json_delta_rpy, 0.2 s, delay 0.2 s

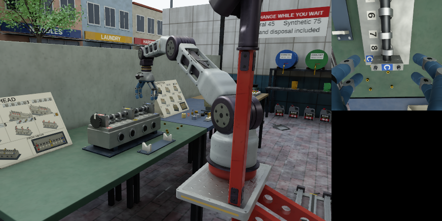R 930 -369 225, -1 0 -100, 100 0 -1, 89, tips 18 -53 147, 18 53 147, -18 53 147, -18 -53 147. Base. Camera 63 796 441, 52 -83 -20, -85 -53 2

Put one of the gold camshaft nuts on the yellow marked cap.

{"base": {"forward": 0.0, "left": -27.8, "turn_left": 0.0}}
